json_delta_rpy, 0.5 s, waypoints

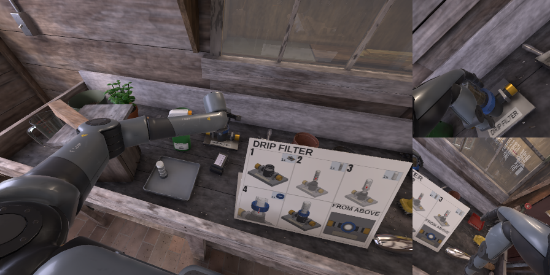R 361 -487 362, 0 0 -100, 100 0 0, 96, tips 17 -13 122, 29 106 123, 6 107 125, -18 107 121. L 697 101 92, 0 0 -100, -100 7 0, 72, tips 17 -2 123, 28 -91 125, 6 -91 125, -17 -91 121. Base. Head 16 47. Camera 127 21 629, 66 19 -73, 28 -96 0

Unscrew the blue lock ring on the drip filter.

{"right": {"position": {"x": -0.2, "y": 0.5, "z": 0.1}, "rotation": {"roll": -0.1, "pitch": 0.0, "yaw": 0.0}}, "left": {"position": {"x": 1.8, "y": 3.6, "z": 0.4}, "rotation": {"roll": -0.3, "pitch": -0.4, "yaw": -49.1}, "grip": 0.76, "thumb": {"thumb_x": -0.6, "thumb_y": 0.0, "thumb_z": -0.1}, "index": {"index_x": 0.2, "index_y": -0.2, "index_z": 0.0}, "middle": {"middle_x": 0.0, "middle_y": -0.4, "middle_z": 0.0}, "ring": {"ring_x": 0.2, "ring_y": -0.2, "ring_z": 0.0}}, "base": {"forward": 0.1, "left": 0.0, "turn_left": 0.0}}
